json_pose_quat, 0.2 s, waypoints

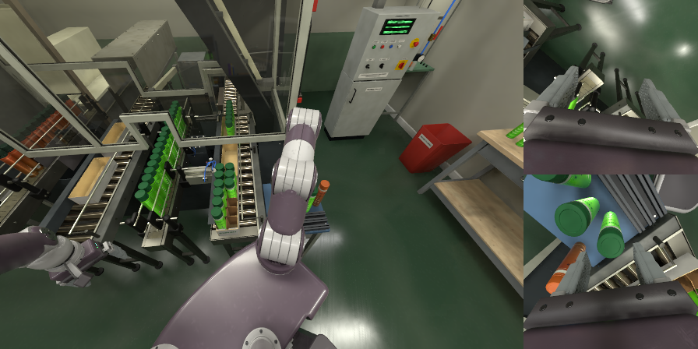R 265 -529 279, 0 0 -100, -35 94 0, 66. L 412 213 441, 0 0 -100, 0 100 0, 94. Base. Head -45 52. Camera -5 -55 1042, 44 -43 -79, -71 -71 0
{"right": {"position": [0.265, -0.529, 0.279], "rotation": [0.001, -0.179, 0.984, 0.001], "gripper": 0.066}, "left": {"position": [0.412, 0.213, 0.441], "rotation": [0.001, 0.000, -1.000, 0.000], "gripper": 0.094}, "base": [0.000, 0.000, 0.000], "head": [-0.785, 0.907]}

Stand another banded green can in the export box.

{"right": {"rotation": [0.000, -0.179, 0.984, 0.000]}}
